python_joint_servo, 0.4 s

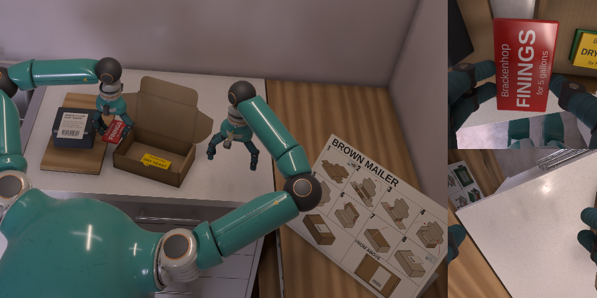R joints 133 79 -74 103 116 -106 -33, 461 -232 1071, -1 0 -100, -1 100 0, 107, tips 0 -63 146, 12 61 146, -12 61 147. L joints 131 68 -73 108 -68 98 -14, 459 142 1033, 5 1 -100, 8 -100 0, 47, tips 0 33 145, 12 -31 147, -12 -31 147. Torso joints 381. Base. Camera -697 -504 2246, 70 18 -69, 34 -94 9
right.servo_j([2.324, 1.386, -1.296, 1.793, 2.033, -1.847, -0.581])
right.gripper.move(0.107)
right.move_thumb(0.000, -0.063, 0.146)
right.move_index(0.012, 0.061, 0.146)
right.move_middle(-0.012, 0.061, 0.147)
left.servo_j([2.282, 1.190, -1.271, 1.890, -1.193, 1.718, -0.238])
left.gripper.move(0.047)
left.move_thumb(0.000, 0.033, 0.145)
left.move_index(0.012, -0.031, 0.147)
left.move_middle(-0.012, -0.031, 0.147)
torso.move(0.381)
base.move(0.000, 0.000, 0.000)

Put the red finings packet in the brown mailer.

right.servo_j([2.322, 1.387, -1.297, 1.795, 2.032, -1.844, -0.581])
left.servo_j([2.308, 0.905, -1.297, 1.745, -1.237, 1.675, -0.109])
left.gripper.move(0.032)
left.move_thumb(0.000, 0.022, 0.143)
left.move_index(0.012, -0.022, 0.145)
left.move_middle(-0.012, -0.023, 0.145)
